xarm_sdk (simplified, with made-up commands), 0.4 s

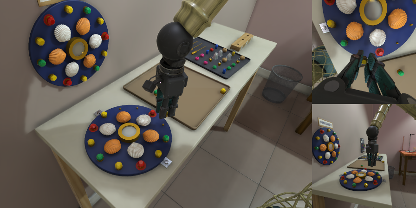R 735 -29 71, 0 0 -100, 65 -76 0, 15. Base. Camera 630 418 523, 21 -70 -69, -93 -35 6
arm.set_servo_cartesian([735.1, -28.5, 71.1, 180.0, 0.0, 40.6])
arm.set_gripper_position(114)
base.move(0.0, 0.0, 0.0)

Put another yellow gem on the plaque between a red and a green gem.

arm.set_servo_cartesian([732.6, -15.5, 48.6, 180.1, -0.4, 40.6])
arm.set_gripper_position(0)
